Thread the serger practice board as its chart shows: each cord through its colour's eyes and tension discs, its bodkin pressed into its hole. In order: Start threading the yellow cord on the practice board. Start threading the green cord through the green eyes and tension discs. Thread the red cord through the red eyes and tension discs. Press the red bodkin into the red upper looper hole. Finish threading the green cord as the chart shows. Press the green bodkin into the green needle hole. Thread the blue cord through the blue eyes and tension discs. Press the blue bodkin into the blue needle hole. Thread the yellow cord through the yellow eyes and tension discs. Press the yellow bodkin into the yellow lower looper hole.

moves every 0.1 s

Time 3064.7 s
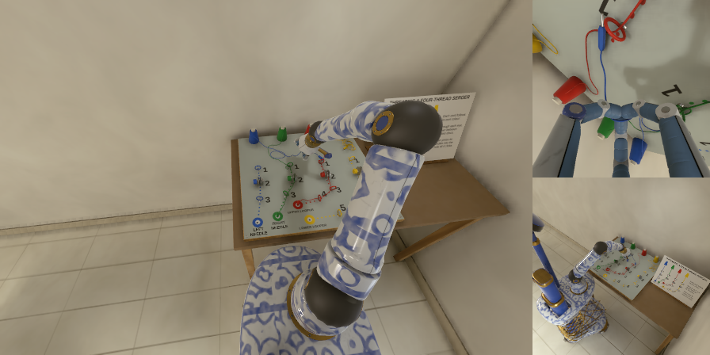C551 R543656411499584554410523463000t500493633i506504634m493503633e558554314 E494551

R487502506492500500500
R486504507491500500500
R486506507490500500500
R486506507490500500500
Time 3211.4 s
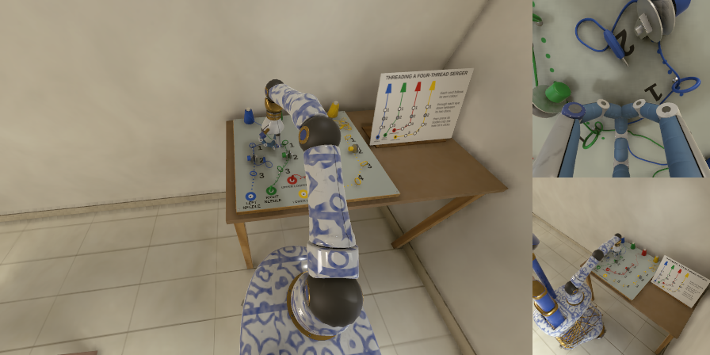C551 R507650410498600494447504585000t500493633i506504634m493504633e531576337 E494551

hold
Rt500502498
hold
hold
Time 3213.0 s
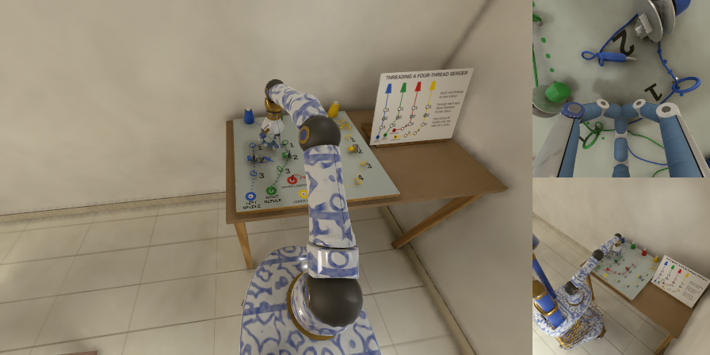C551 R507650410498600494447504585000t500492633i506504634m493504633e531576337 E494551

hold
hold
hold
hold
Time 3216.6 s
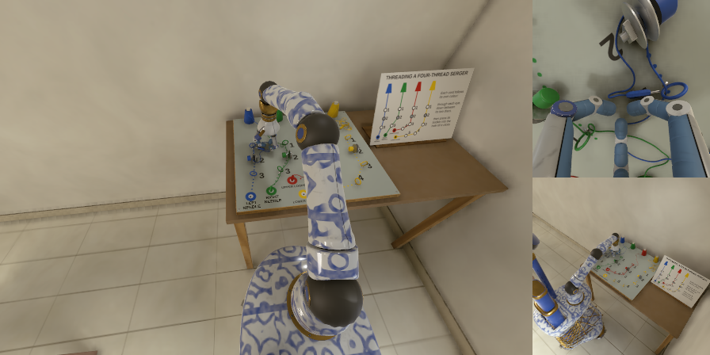C551 R503651411500600500447500585018t500483633i515509633m485508632e529574335 E494551

R500507500
hold
hold
hold
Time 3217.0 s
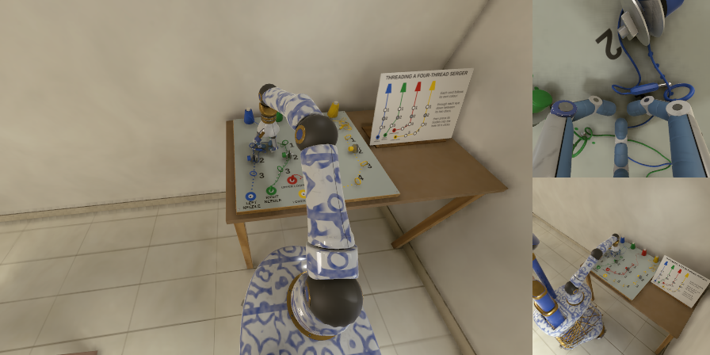C551 R503653411500600500447500585018t500483633i515509633m485508632e528574336 E494551

hold
hold
hold
R500494500
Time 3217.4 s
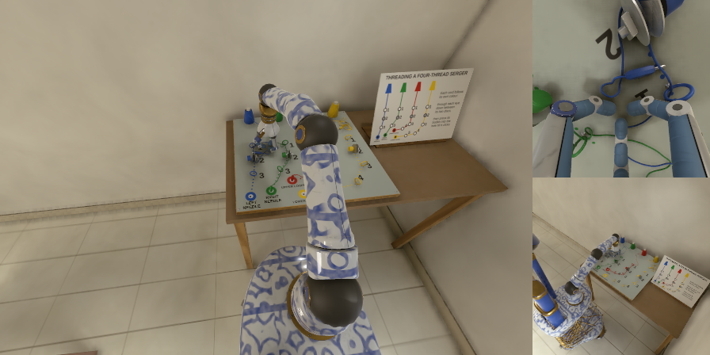C551 R503653411500600500447500585018t500483633i515509632m485508632e528574336 E494551

R499489500500499500500
R495492498500493500500
R491497496500487500500
R489499495500484500500
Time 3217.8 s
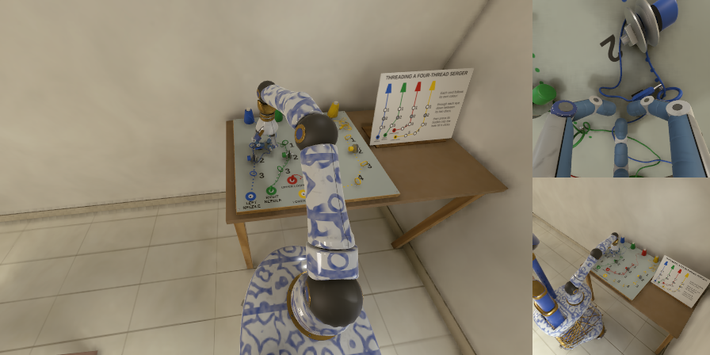C551 R501650411500600500438500579018t500483633i515509632m485508632e528573335 E494551

R490501494500484500500
R494506496500490500500
R498510499500496500500
R500508500
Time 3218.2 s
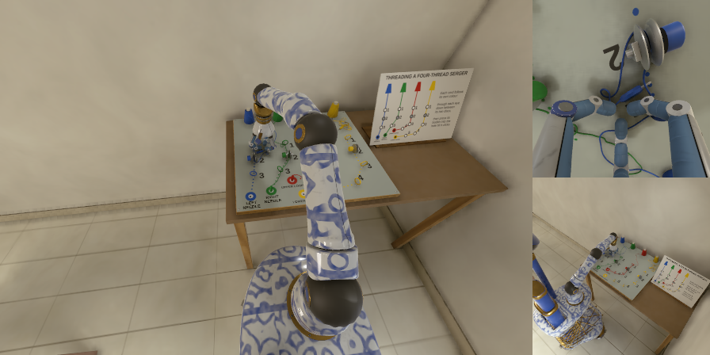C551 R498652409500600500427500568018t500483633i515509632m485508632e527573335 E494551

hold
R500499500
hold
hold
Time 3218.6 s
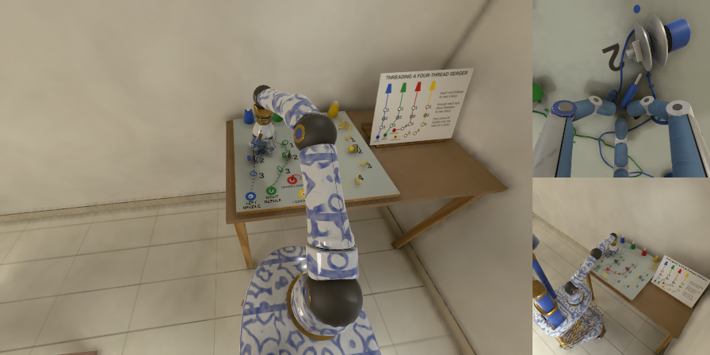C551 R498653409500600500427500568018t500483633i515509632m485508632e527574335 E494551

hold
hold
hold
hold
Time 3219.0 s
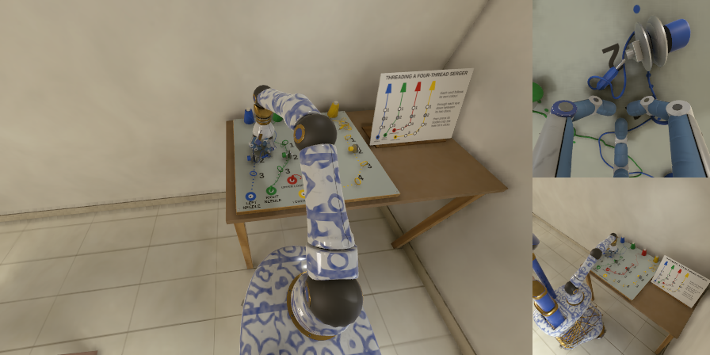C551 R498653409500600500427500568018t500483633i515509632m485508632e527574335 E494551

R500494500
R500489499
R496492494
R494499490
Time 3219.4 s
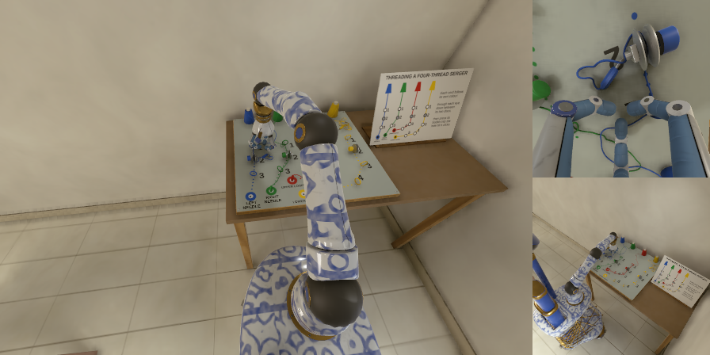C551 R497650408500600500427500568018t500483633i515509632m485508632e527572334 E494551

R495505493
R499509497
R500508499
hold
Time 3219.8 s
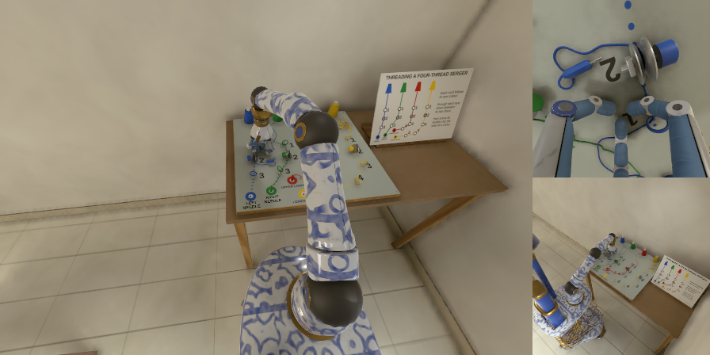C551 R496653406500600500427500568018t500483633i515509632m485508632e527571333 E494551

hold
hold
hold
hold
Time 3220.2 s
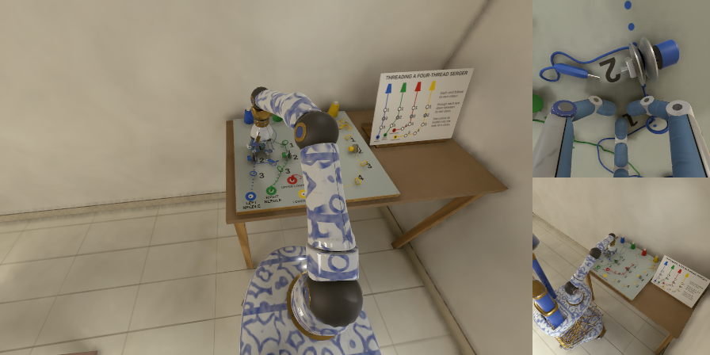C551 R496653406500600500427500568018t500483633i515509632m485508632e527571333 E494551

hold
R500494500
R501489500500501500500
R502492497500507500500
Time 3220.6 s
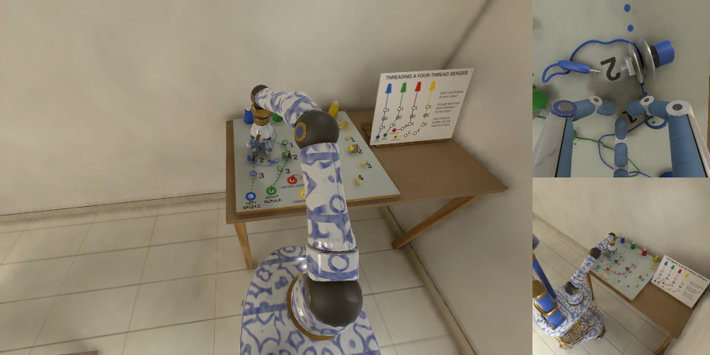C551 R496651406500600500427500569018t500483633i515509632m485508632e527570333 E494551

R503497493500514500500
R504499491500517500500
R504500491499517500500
R504499492500517500500
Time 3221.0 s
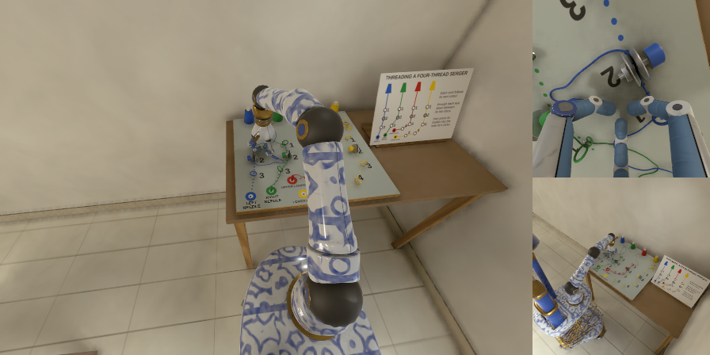C551 R498650403500600500445500584018t500483633i515509632m485508632e528566330 E494551

R504500491500517500500e503492494
R504499491500517500500e504493495
R505500492499517500500e501493495
R504499492499517500500e499492494
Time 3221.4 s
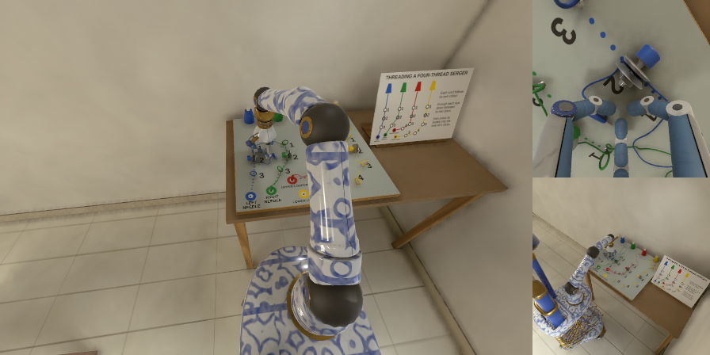C551 R500650399500600500469500595018t500483633i515509632m485508632e529562327 E494551

R504500491500517500500
R504500491500517500500
R504500492500516500500
R502505496499510500500
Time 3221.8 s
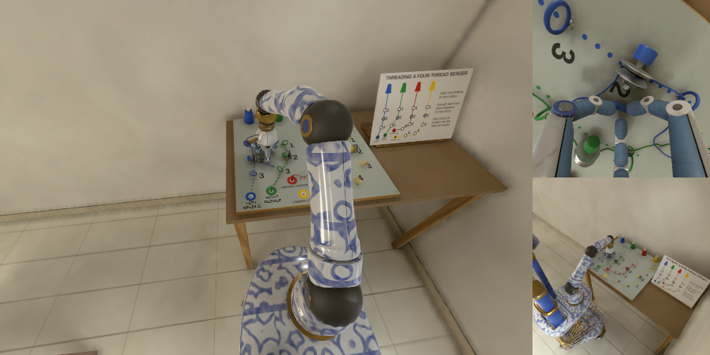C551 R501650395500600501494500600018t500483633i515509632m485508632e528559324 E494551

R501510498
R500508500500500500500
hold
Ri503500504
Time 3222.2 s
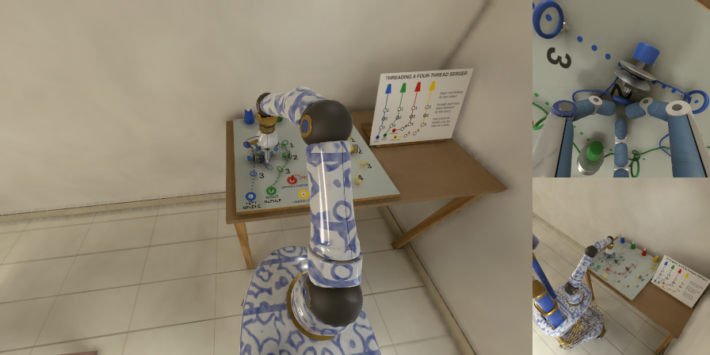C551 R501652395500600500497500600017t500483633i512508630m485508632e528559325 E494551

hold
Ri504501505
hold
Ri505501506
hold
Ri506502506
Ri506502506
Ri507502507
hold
Ri508503507
R500504499
hold
R499504500i508503507
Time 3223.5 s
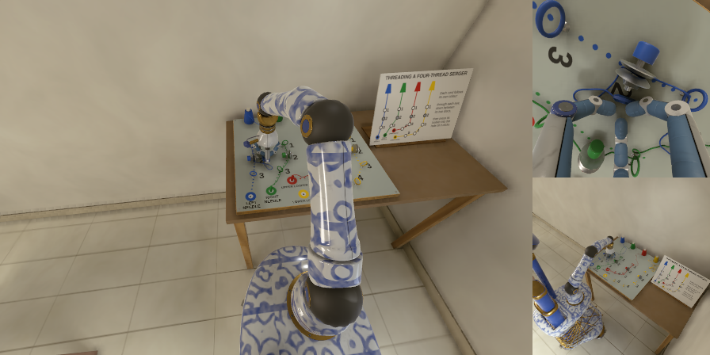C551 R501652395500600501497499600017t500483633i513508632m485508632e528559324 E494551

R499503500i509503506
hold
Ri508504506
hold
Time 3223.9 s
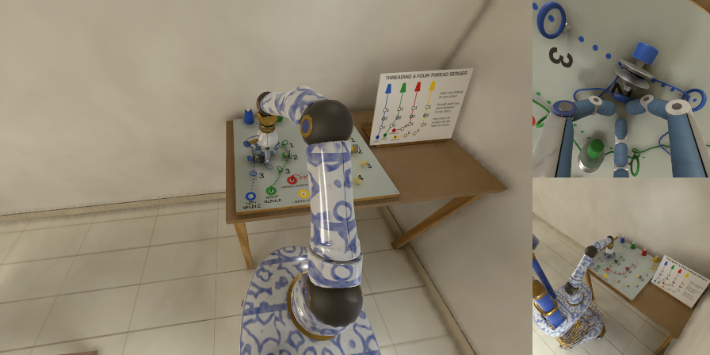C551 R501652395500600500497500600018t500483633i516507633m485508632e528559325 E494551

R500503500
Ri506505505
hold
R499503500
R499502500
Ri505505504
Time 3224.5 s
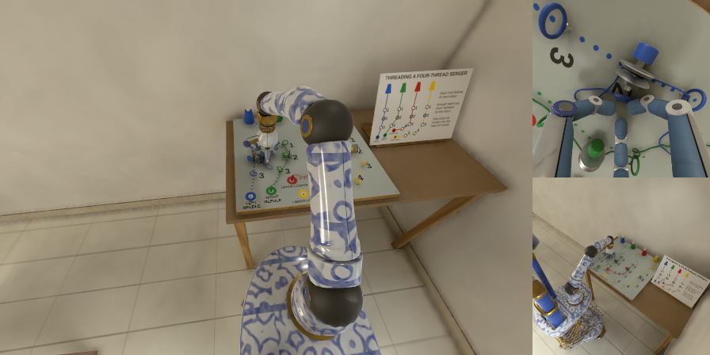C551 R501651395500600500497500600019t500483633i516508634m485508632e528559324 E494551

R500502500
hold
R500501501i504505503
hold
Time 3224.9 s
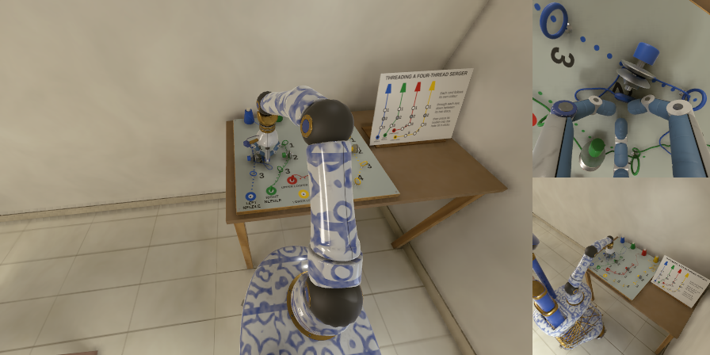C551 R502651395500600500497500600020t500483633i517509634m485508632e528559324 E494551

Ri503504502
R499501500i502503502
Ri502502502
R500500500i501501501
